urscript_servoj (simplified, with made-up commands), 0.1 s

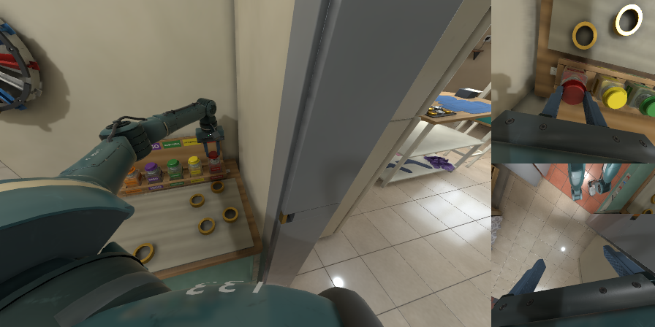R joints -21 134 55 105 136 -99 48, 348 -229 1291, 0 0 -100, 0 100 0, 110. L joints 75 48 -75 51 80 -87 45, 562 458 947, -1 0 -100, -68 74 1, 38. Torso joints 454. Base. Head 29 40. Camera 104 41 1392, 67 36 -64, 48 -88 0
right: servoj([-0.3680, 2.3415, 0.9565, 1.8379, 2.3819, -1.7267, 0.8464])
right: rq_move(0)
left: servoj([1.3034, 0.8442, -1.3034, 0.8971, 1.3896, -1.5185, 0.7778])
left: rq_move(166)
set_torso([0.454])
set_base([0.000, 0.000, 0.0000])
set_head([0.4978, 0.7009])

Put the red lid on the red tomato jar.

left: servoj([1.2932, 0.8404, -1.3024, 0.8909, 1.3880, -1.5080, 0.7751])
left: rq_move(189)
set_base([0.000, 0.000, 0.0001])
